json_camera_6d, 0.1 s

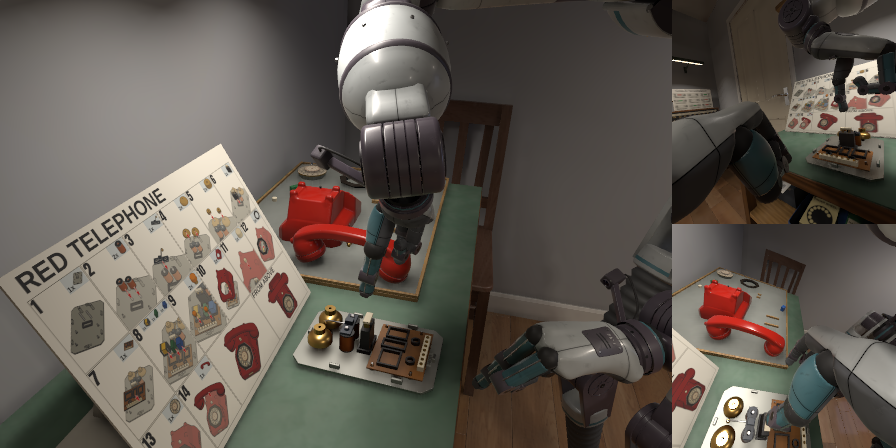R 74 67 733, -19 84 51, 53 -35 77, 58, tips 22 5 153, 22 113 155, 9 54 93. L 194 203 625, -71 56 43, 65 29 70, 0, tips 29 -54 100, 26 -59 153, 8 -54 93. Base. Camera 503, 1 -90 -44
{"right": {"position": [0.074, 0.067, 0.733], "rotation": [-0.824, -0.416, 0.384, 0.535, -0.349, 0.769], "gripper": 0.058, "thumb": [0.022, 0.005, 0.153], "index": [0.022, 0.113, 0.155], "middle": [0.009, 0.054, 0.093]}, "left": {"position": [0.194, 0.203, 0.625], "rotation": [-0.263, -0.777, 0.571, 0.653, 0.292, 0.699], "gripper": 0.000, "thumb": [0.029, -0.054, 0.100], "index": [0.026, -0.059, 0.153], "middle": [0.008, -0.054, 0.093]}, "base": [0.000, 0.000, 0.000]}

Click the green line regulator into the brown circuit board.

{"right": {"position": [0.062, 0.041, 0.759], "rotation": [-0.637, -0.497, 0.589, 0.759, -0.270, 0.593], "gripper": 0.044, "thumb": [0.022, 0.016, 0.153], "index": [0.022, 0.103, 0.155], "middle": [0.009, 0.054, 0.093]}, "left": {"position": [0.194, 0.203, 0.625], "rotation": [-0.264, -0.775, 0.574, 0.654, 0.293, 0.697], "gripper": 0.000, "thumb": [0.030, -0.055, 0.100], "index": [0.026, -0.060, 0.154], "middle": [0.008, -0.054, 0.093]}, "base": [0.000, 0.000, 0.000]}
